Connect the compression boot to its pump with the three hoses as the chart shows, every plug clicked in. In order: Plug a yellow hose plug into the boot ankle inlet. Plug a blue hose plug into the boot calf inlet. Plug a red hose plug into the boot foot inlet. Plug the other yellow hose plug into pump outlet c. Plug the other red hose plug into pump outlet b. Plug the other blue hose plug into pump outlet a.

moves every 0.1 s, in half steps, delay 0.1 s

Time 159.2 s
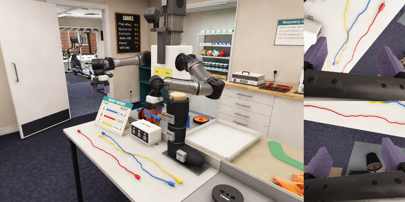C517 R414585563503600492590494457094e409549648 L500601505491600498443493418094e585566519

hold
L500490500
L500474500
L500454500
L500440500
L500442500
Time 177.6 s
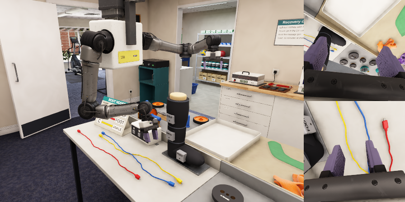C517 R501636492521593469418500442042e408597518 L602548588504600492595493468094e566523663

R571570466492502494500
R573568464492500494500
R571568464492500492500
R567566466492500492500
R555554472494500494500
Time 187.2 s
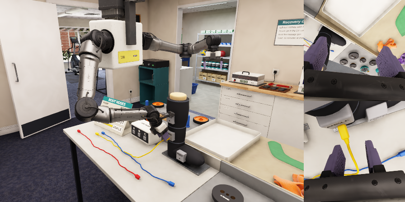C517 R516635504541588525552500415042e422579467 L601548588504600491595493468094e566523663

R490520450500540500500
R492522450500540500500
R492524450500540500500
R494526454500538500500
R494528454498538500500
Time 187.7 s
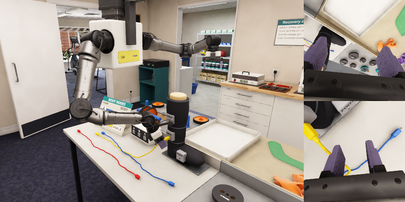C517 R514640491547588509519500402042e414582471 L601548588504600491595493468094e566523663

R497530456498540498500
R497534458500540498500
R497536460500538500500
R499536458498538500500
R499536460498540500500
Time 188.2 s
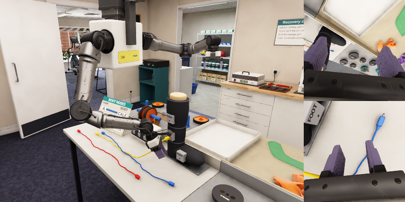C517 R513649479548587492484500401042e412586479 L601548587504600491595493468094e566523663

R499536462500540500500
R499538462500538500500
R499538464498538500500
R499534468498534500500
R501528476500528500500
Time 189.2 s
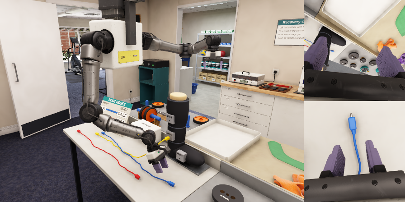C517 R513662467539587471442500419042e419593493 L601548587504600491595493468094e566523663

R512508492500502498490
R523520483
R537530473
R541538471500502500500
R535544473
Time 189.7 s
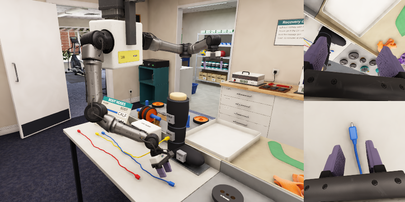C517 R518667463540587471441500419037e426593492 L601549588504600491595493468094e566523663

R525546483
R512538492
R504524496
R500512498
hold
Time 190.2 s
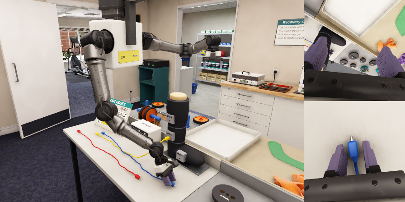C517 R523676459539587470440500420032e439591493 L601548588504600491595493468094e566523663

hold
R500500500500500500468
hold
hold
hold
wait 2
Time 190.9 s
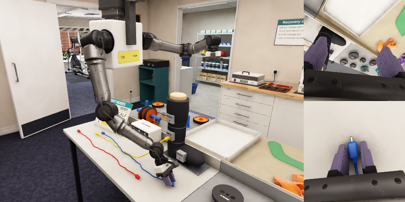C517 R523676459540587470440500420019e440591493 L601548588504600491595493468094e566523663

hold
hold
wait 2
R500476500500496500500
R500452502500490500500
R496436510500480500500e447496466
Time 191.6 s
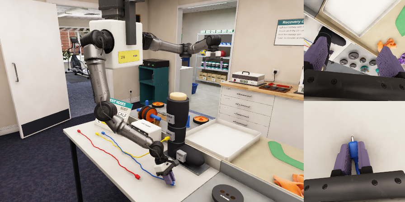C517 R523673459540587471442500419016e439591492 L602548588504600491595493468094e566523663

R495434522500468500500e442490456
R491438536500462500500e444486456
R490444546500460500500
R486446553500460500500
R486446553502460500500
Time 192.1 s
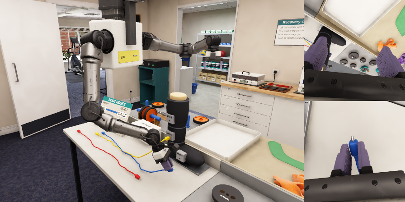C517 R521657467547587483468499405016e424589483 L601548588504600491595493468094e566523663

R486448553502460500500
R486448553500462500500
R484448555500462500500
R484448555502460500500
R486448553502460500500
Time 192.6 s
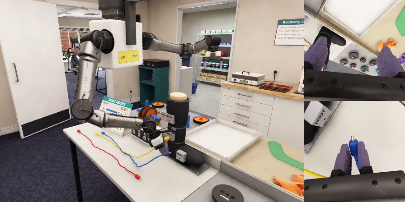C517 R517643482549587501502499400016e416584474 L601548588504600491595493468094e566523663

R486446551500462500500
R486446553500462500500
R486446553500460500500
R490444550502460500500
R492444548502460500500
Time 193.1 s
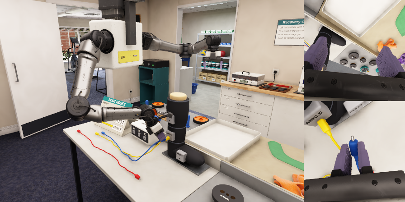C517 R513629495546587518537499407016e414577465 L601548588504600491595493468094e566523663

R494442548500462500500
R496444546500464500500
R497452538500470500500
R499464526500476502500
R500480514
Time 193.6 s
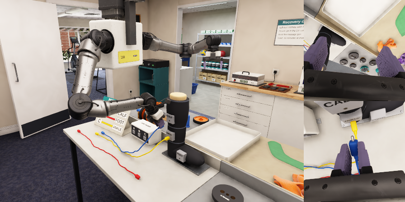C517 R511615507538587531564499423016e418573459 L601548587504600491595493468094e566523663

R502494504500496500500
hold
hold
hold
hold
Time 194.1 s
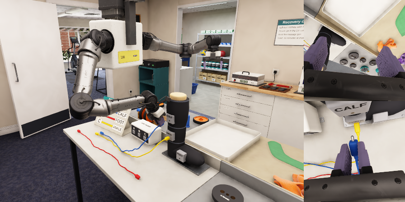C517 R511614508537587532566499425016e420572459 L601548587504600491595493468094e566523663

hold
hold
hold
hold
hold
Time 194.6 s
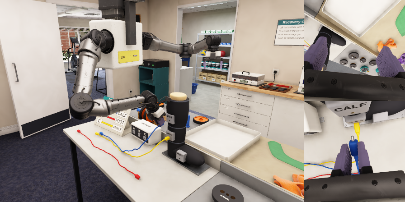C517 R511614507537587532566499425016e420572459 L601548588504600491595493468094e566523663

hold
hold
hold
R508498504492498510500
R516496507483498523500
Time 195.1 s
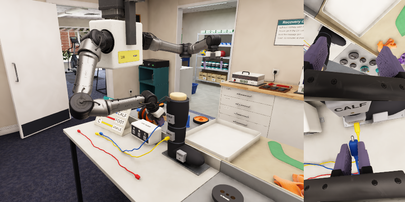C517 R511614507536588532566500425016e420572459 L601549587504600491595493468094e566523663

R522492509477500527500
R520492507477500527500
R522494511483500521500
R525496515488500512500
R521498517
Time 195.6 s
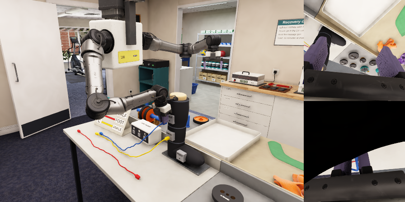C517 R517612510517597516567501426016e437573462 L602548587504600491595493468094e566523663

R516500513
R514500514
R517500515
R521498519
R523496521
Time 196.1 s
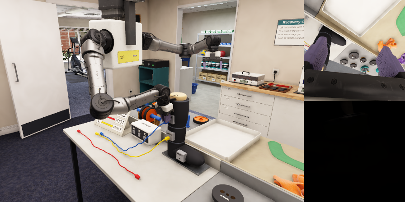C517 R519612512518597516567500426016e441574464 L601549587504600491595494468094e566523663

R529496525
R533494529
R533494531
hold
hold
R508496506504498496500
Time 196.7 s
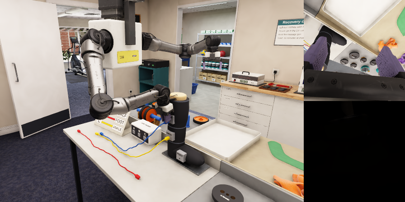C517 R519612512518597517566500425016e442575465 L600549586504600491595494468094e566523663

R485498484514498486500
R469498473517500479500
R465498471519500479500
R469504485517500481500
R476506493515500483500
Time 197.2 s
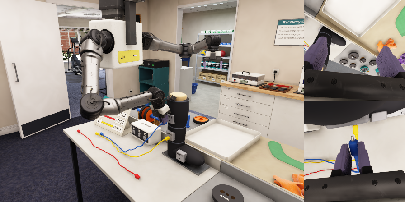C517 R515612509529592527567500426016e429573460 L601549588504600491595493469094e566523664

R482504497508500490500
R494500496502500496500
hold
R500500500
hold
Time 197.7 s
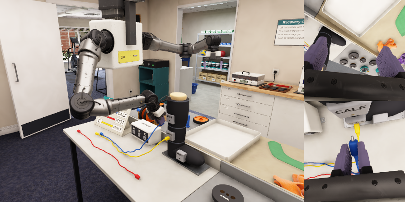C517 R512613508536587533567500426016e420572458 L602548588504600491595493468094e566523663

R502500502498500502500
R508500504490500512500
R514500506483500521500
R520498507477500525500
R518496507477500525500
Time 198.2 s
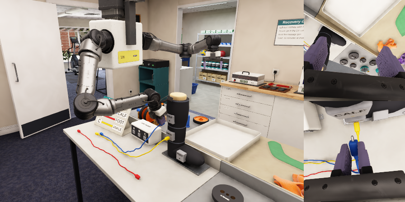C517 R513613508530591527567500426016e426573459 L601549587504600491595493468094e566523663

R520496513483500521500
R523498517488500512500
R521500517494500506500
R516500513
R514498512
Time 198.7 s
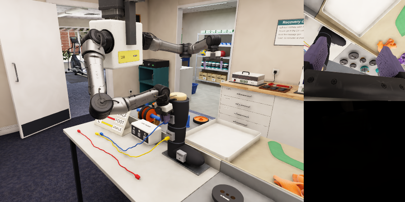C517 R518612512516598514567500426016e441574464 L602548588504600492595493468094e566523663

R517498515
R523496519
R525496523
R531494527
R533494529
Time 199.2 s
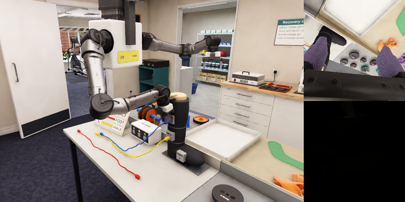C517 R519613512518597516567500426016e441575465 L601549587504600491595494468094e566523663

R533492529
R533492529
hold
hold
R508496508504500496500
R484500487514500486500
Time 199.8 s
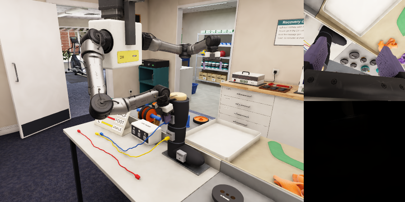C517 R519613512519597517567500425016e441575465 L600549587504600491595494468094e566523663

R469502475517500481500
R463500473517500479500
R471500483517500481500
R476502491515500483500
R484502495
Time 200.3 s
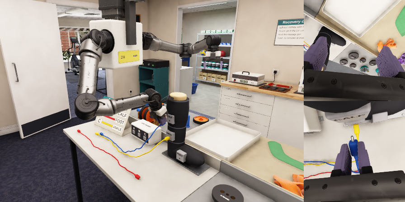C517 R513613508534589531567501426016e425573460 L602548588504600491595493469094e566523663

R494502498502500496500
hold
hold
hold
R506498502490498510500
R514498506483498521500
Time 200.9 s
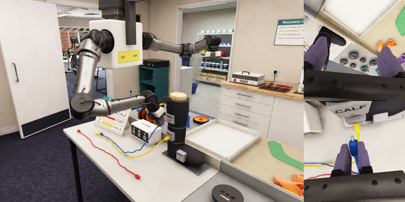C517 R512613508537587533567500425016e420572459 L601548588504600491595493468094e566523663

R520496507477500527500
R518498507477500527500
R520496511481500519500
R523498515488500512500
R519498515494500506500
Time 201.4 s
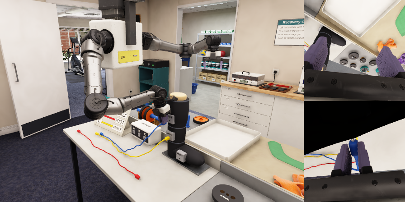C517 R516613510518597517567500426016e436573462 L602548587504600491595493468094e566523663

R512500510
hold
R502500502
hold
hold
hold
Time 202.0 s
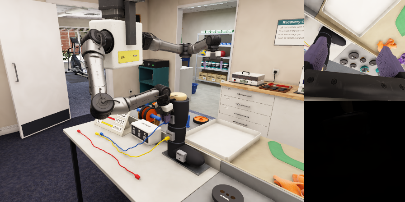C517 R519612512516598514567500426016e441574464 L601548587504600491595493468094e566523663

R502500502
hold
R504500504
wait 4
R504500504
hold
R502500506
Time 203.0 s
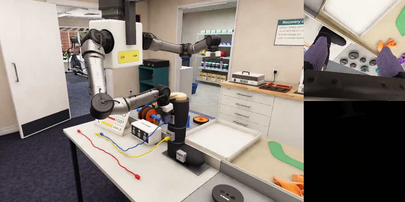C517 R519613512517597515567500426016e441574464 L601549587504600491595493468094e566523663

R502498504
R504496504
R506498504
hold
R506498502
R506500502
hold
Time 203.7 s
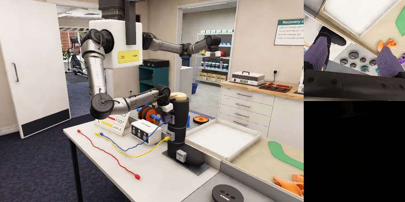C517 R519613512517597515567500426016e441574464 L601549587504600491595493468094e566523663

R506502502
R504502502
R502502504
hold
R504500504496500502500
R504500502496500500500
R504500504496500500500
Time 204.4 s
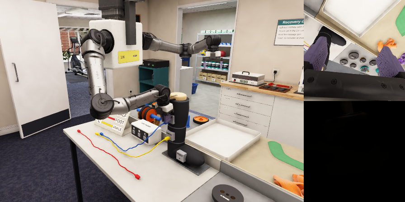C517 R519613512517597515567499426016e441574464 L601549587504600491595493468094e566523663

hold
R502502506
R500502508
R498500510
hold
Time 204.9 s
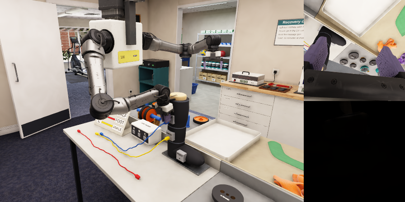C517 R519613512518597514566498425016e441574464 L601549587504600491595493468094e566523663

R500498510
R500498508
R500496508
hold
R504496506
R506496504
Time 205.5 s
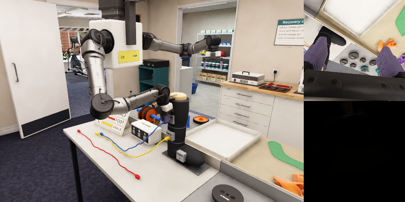C517 R519612512517598513566499425016e441574464 L601549587504600491595493468094e566523663

R508496502
R508496500
R510496500
R512498498
R512498498
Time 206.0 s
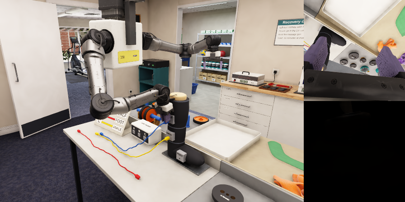C517 R519612512518598513568498426016e441574464 L601549587504600491595494468094e566523663

R512500496
R508498498498502502500
R504498502494502498500
R502498504492502496500
R502498506
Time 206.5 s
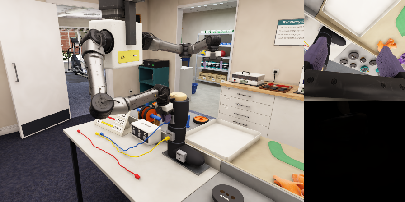C517 R520612511520597511567495426016e441574464 L601549587504600491595493468094e566523663

hold
R502502506500498502500
R502504508
R500506508498498502500
R500502506
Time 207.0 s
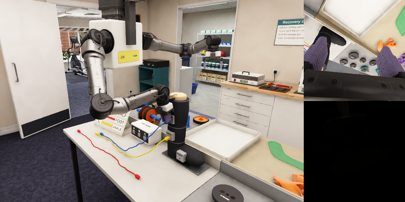C517 R520612511521597511567494426016e441574464 L601549587504600491595493468094e566523663

R502500506498498504500
R502500506500498504500
R502500506502500506500
hold
R504502504500500504500
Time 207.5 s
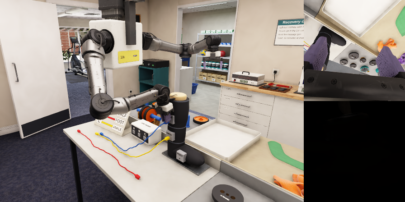C517 R519612512519597513567497426016e441574464 L601549587504600491595493468094e566523663

R504504504
R502506504
R502502504
R502502504496500502500
R502500504494500500500
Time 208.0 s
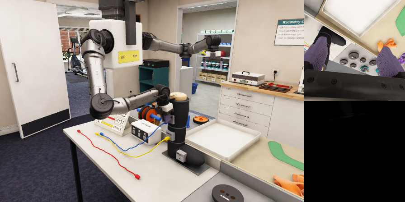C517 R519612512519597514567498426016e441574464 L601549587504600491595493468094e566523663

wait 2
R502502508498498502500
R500504508
R498506510
R498508510
R496508512
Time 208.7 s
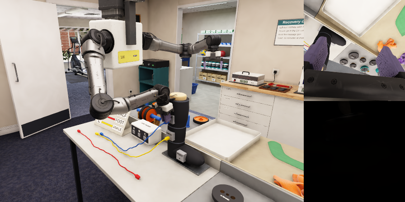C517 R519612512519597513567496425016e441574464 L601548587504600491595493468094e566523663

hold
R500502506500498504500
R502500506502498506500
R502500506502498508500
R502500504502500508500
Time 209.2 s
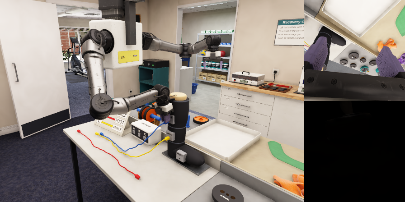C517 R519613512518597514567499426016e441574464 L601549587504600491595493468094e566523663

R504500504
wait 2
R506500502
R506498500
R506496500
R508496500
R508494500
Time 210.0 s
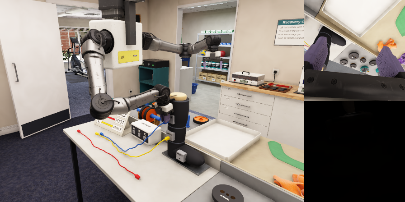C517 R518613513516598516567501426016e441574464 L601549588504600491595493468094e566523663

R510492498
R512490498
R510492498
hold
R510494498
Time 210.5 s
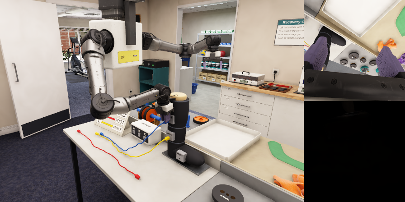C517 R519612512515598515567501426016e442574464 L601549587504600491595493468094e566523663

hold
R508498500
R508500500
R508500498
R506500500498502502500
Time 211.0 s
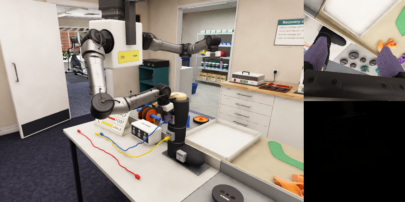C517 R519611512516597516568501426016e442574464 L601549587504600491595493468094e566523663

R504500502496502500500
R504500504494500496500
R504500504492500496500
hold
hold
